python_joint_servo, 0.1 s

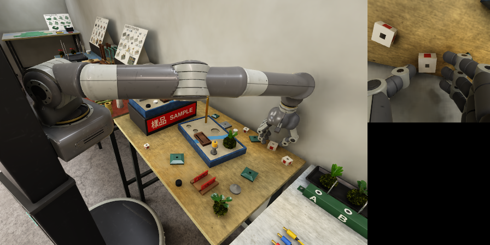R joints 68 84 62 38 -82 85 -144, 588 -581 50, 16 3 -99, 10 99 5, 46, tips 0 -36 176, 30 33 178, 0 33 178, -30 34 178. Torso joints 782. Base. Camera -175 -585 581, 70 44 -56, 54 -84 0
arm.servo_j([1.178, 1.474, 1.090, 0.658, -1.427, 1.482, -2.520])
arm.gripper.move(0.046)
arm.move_thumb(0.000, -0.036, 0.176)
arm.move_index(0.030, 0.033, 0.178)
arm.move_middle(0.000, 0.033, 0.178)
arm.move_ring(-0.030, 0.034, 0.178)
torso.move(0.782)
base.move(0.000, 0.000, 0.000)

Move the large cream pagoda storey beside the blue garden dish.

arm.servo_j([1.183, 1.471, 1.089, 0.671, -1.431, 1.470, -2.509])
arm.gripper.move(0.047)
arm.move_middle(0.000, 0.034, 0.178)
